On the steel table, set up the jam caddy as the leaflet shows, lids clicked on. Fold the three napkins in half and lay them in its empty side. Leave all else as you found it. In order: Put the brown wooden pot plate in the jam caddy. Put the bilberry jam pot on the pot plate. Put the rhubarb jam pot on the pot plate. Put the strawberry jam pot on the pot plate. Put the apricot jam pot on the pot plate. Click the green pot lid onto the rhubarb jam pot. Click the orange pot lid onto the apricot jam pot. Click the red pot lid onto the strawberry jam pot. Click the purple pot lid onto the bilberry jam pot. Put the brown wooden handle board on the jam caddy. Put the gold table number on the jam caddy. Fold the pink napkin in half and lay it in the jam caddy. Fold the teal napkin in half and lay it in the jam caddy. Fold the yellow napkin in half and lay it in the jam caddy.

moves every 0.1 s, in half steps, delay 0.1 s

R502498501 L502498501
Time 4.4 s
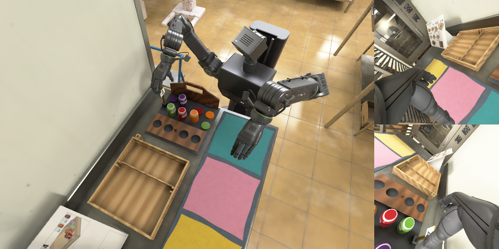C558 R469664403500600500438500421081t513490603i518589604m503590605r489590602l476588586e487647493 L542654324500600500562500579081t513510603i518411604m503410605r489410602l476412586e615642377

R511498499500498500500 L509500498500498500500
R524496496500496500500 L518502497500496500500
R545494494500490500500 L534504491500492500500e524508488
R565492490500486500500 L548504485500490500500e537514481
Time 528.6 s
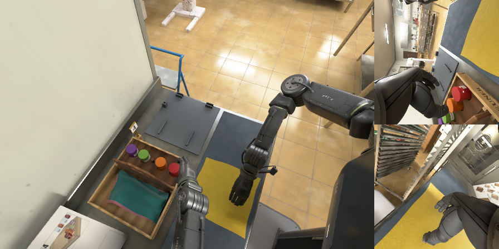C558 R548705290500600500457500410062t512502605i518577606m503577606r489577602l477578591e597641369 L489675306447580528458503409046t512490604i518432606m503431605r489431602l477429592e498621202

R506510473t500496500i500504500m500504500r500504500l500505498 L546554507499500498500t500502500i500498500l500499500
R505508476t501492499i500508499m500508500r500509500l500507497 L542548506499500498500r500499500
R504508480t501496499i500504499m500504499r500504500 L536540506499500498500m500499500l500499500
R504506485t500493498i500506498m500507499r500507500l500506497 L528530504
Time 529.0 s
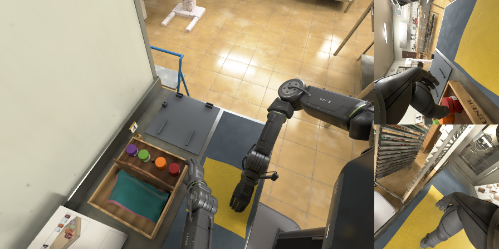C558 R548707286500600500457500410077t513494605i518584606m503584606r489585603l477583588e596644367 L496684307448581527458503409049t512491604i518430606m503430605r489430602l477428592e499629204

R503504488t500496499i500504499 L520522504
hold
L506504500
hold
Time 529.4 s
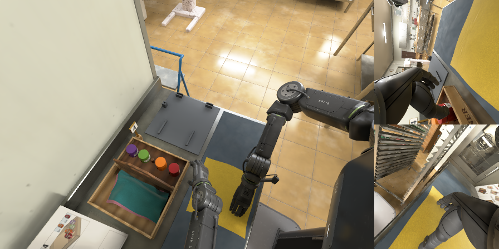C558 R548707284500600500457500410081t513490603i518590604m503589605r489590603l477588586e595645366 L499688307449582527458503409050t512492604i518430606m503429605r489429602l477427592e500632205

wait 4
R501500496 L501500498
hold
hold
hold
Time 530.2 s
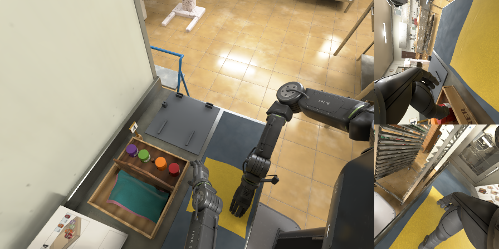C558 R548708284500600500457500410081t513490603i518589604m503589605r489590603l477588586e595645366 L499688307449582527458503409050t512492604i518430606m503429605r489429602l477427592e500632205

hold
R502502501
R502504501
R502508501
R502508501
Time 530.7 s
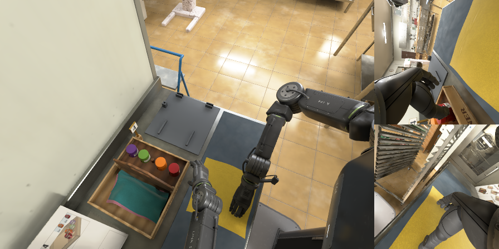C558 R548708284500600500457500410081t513490603i518589604m503589605r489590603l477588586e595645366 L499688307449582527458503409050t512492604i518430606m503429605r489429602l477427592e500632205

R500508500
R500508500
hold
R502502501
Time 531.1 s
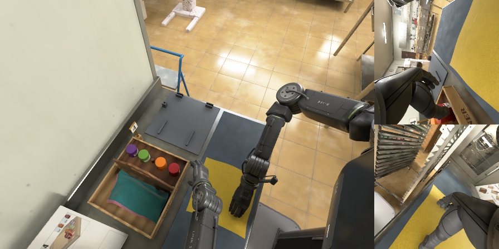C558 R548710284500600500457500410081t513490603i518589604m503589605r489590603l477588586e595646366 L499688307449582527458503409050t512492604i518430606m503429605r489429602l477427592e500632205

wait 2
Rt500502501i500499501m501498501r500498500l500499501
Rt500507502i500496501m501496501
Rt500501500i500499500m500498500r500497500l500498501
Rt500505501i500497501m500497500r500493500l500495503
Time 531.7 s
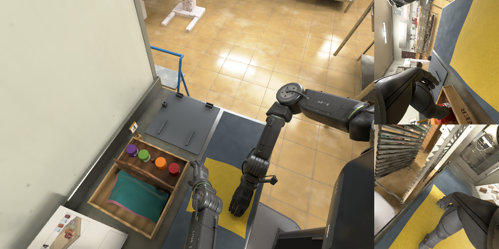C558 R548710284500600500457500410080t513494605i518586605m504587605r489588603l477586587e595646366 L499688307449582527458503409050t512492604i518430606m503429605r489429602l477427592e500632205

Rt500501500r500499500l499500500
Rt500501500m500498500r500499500l500499501
Rt500501500i500498500m500499500r500498500l500499500
Rt500506501i500498500m500498500r500495499l500496502
Rt500511502i500495501m500497501r500495500l500496502
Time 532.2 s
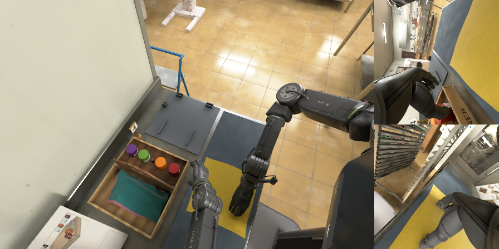C558 R548710284500600500457500410076t513495605i518584606m503585605r489584603l477583588e595646366 L499688307449582527458503409050t512492604i518430606m503429605r489429602l477427592e500632205

Rt500512501i500494501m500496500r500497500
Rt500510501r500498500
Rm500498500
Rt500506500i500497500m500498500r500498500l500498501
